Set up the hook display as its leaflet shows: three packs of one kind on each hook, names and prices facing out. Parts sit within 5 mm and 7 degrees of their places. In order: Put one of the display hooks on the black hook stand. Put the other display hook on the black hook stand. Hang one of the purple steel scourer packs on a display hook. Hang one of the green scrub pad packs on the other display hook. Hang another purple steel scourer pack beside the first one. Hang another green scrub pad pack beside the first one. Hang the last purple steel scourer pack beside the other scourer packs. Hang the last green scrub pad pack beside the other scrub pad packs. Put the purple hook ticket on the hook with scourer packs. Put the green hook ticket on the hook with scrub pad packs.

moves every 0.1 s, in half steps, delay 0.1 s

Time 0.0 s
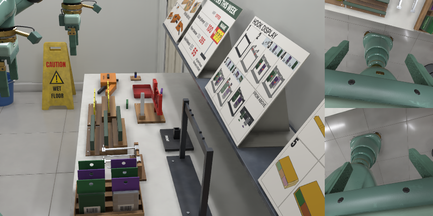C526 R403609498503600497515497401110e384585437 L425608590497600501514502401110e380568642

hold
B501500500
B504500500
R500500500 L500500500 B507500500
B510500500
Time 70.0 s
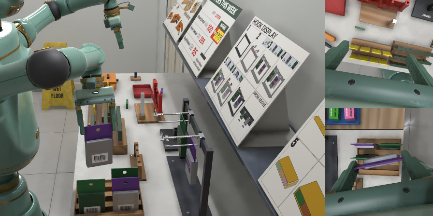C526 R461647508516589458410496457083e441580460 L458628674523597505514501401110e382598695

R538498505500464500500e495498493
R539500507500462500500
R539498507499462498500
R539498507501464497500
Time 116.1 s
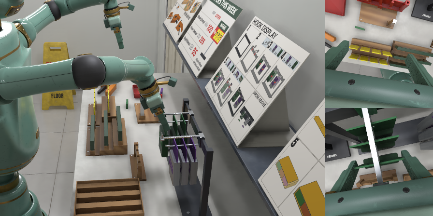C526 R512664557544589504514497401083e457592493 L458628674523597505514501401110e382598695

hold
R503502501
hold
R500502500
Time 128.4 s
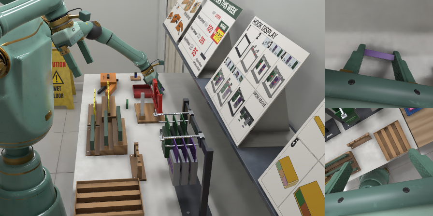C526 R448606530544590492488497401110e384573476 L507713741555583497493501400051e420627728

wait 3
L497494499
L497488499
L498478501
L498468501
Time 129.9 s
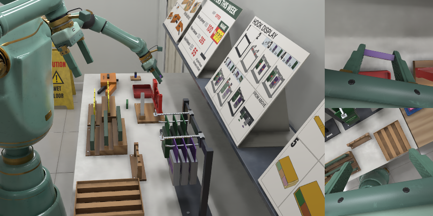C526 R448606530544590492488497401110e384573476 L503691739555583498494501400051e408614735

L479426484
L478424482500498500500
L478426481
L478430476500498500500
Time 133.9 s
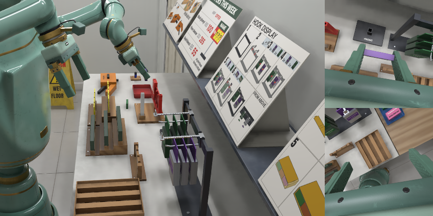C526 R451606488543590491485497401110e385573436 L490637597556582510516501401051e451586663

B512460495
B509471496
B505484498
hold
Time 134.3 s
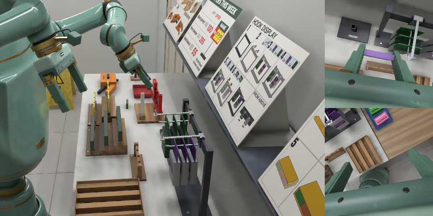C526 R452606473543590491484497401110e386573423 L493637581556582510515501401051e454586649

hold
hold
hold
hold
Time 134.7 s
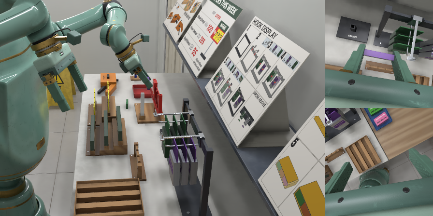C526 R452606473543590490484497401110e386573423 L492637582556582509515501401051e454586649

L501500491
L503500480
L506500464
L508500448
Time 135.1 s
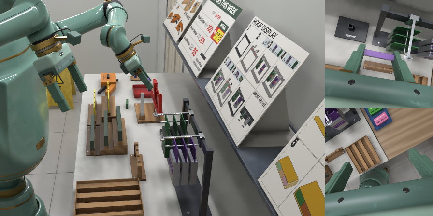C526 R452606474543590490484497401110e386573423 L493637578556582510515501401051e456585644

L510500436
L512498429
L511498427499502498500
L510498426
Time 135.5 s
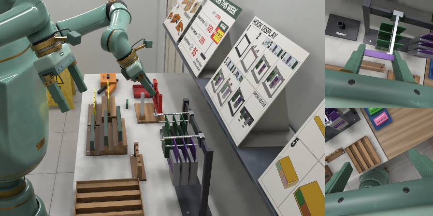C526 R452606474543590490484497401110e386573423 L496637563556582510515502401051e461582629

L512500425
L514502424
L515500426499502498500
L513500427
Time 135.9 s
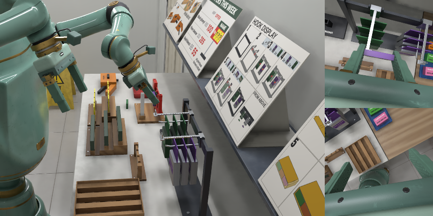C526 R452606473543590490484497401110e386573423 L499638546556582510515502401051e464582613

L513500427
L513502427
L513502427
L512500429499502498500
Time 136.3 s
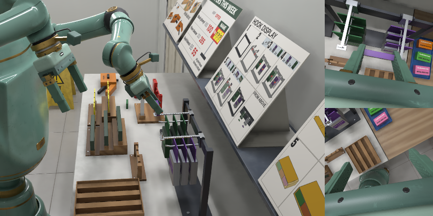C526 R452606473543590490484497401110e386573423 L502638530556582510515502401051e464585597

L510502436
L508506448
L508510465
L507514478
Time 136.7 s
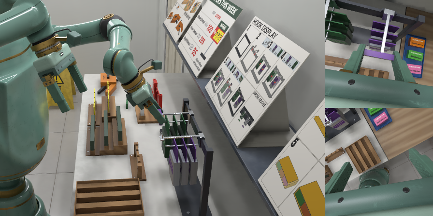C526 R452606473543590490484497401110e386573423 L504640519557582510514502401051e462588585

L506518487
L503518492
L501516497
L500514500
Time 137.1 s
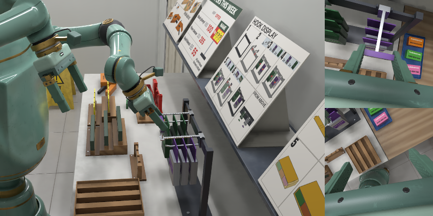C526 R452606473543590490484497401110e386573423 L505644517557582509514501401051e462591583

L502510499
L502506499
hold
hold
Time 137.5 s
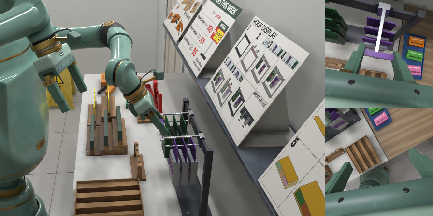C526 R452606473543590490484497401110e386573423 L505646516557582509514501401051e462592583

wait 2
L498502501
L501504502
L501506502
L501506502
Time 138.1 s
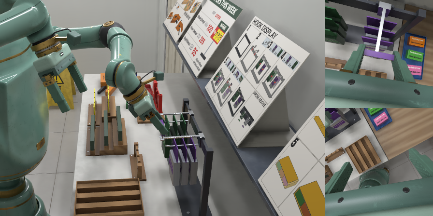C526 R452606473543590490484497401110e386573423 L506646517557582509514501401051e462593583

L498504501
L498504501
L500506500
hold
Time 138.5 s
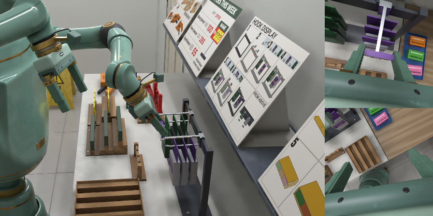C526 R452606473543590490484497401110e386573423 L506648517557582509514501401051e463593583

L500502500
hold
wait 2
L500502500
L498506501
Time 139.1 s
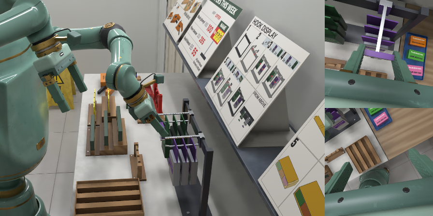C526 R452606474543590490484497401110e386573423 L506648517557582509514501401051e463594583

L501506502
L501506502
L500506500
L498508501
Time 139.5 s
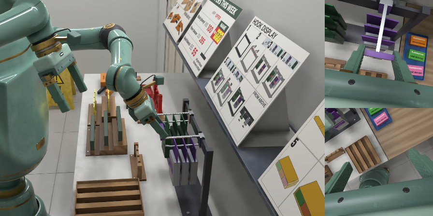C526 R452606473543590490484497401110e386573423 L506650517557582509514501401051e463595583

L498508501
L499506503
hold
L500502500
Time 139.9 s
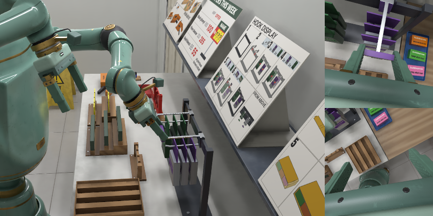C526 R452606473543590490484497401110e386573423 L506651517557582509514501401051e463595583

L500502500
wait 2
L500498500
hold
L498496501
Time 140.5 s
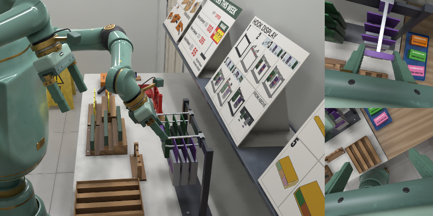C526 R452606473543590490484497401110e386573423 L506651517557582509514501401051e463595583

hold
L498496501
hold
hold
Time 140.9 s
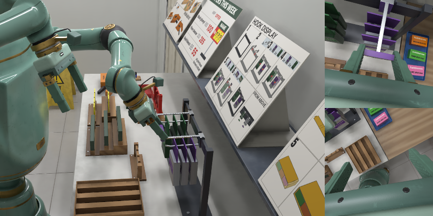C526 R452606473543590490484497401110e386573423 L506651517557582509514501401051e463595583

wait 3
L498498501
hold
hold
L498496501
L498494501
L498494501
L498494501
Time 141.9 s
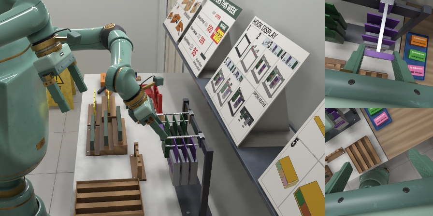C526 R452606473543590490484497401110e386573423 L506650517557582509514501401051e463594583

hold
hold
hold
L498492501
L498486501
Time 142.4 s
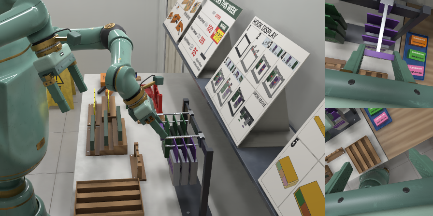C526 R452606473543590490484497401110e386573423 L506649517557582509514501401051e463594583

L497484499
L497486499
L498490501
L498496501
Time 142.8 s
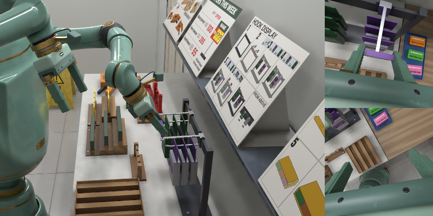C526 R452606473543590490484497401110e386573423 L505646517557582509514501401051e463593583

L498504501
L498508501
L499510503
L499510503
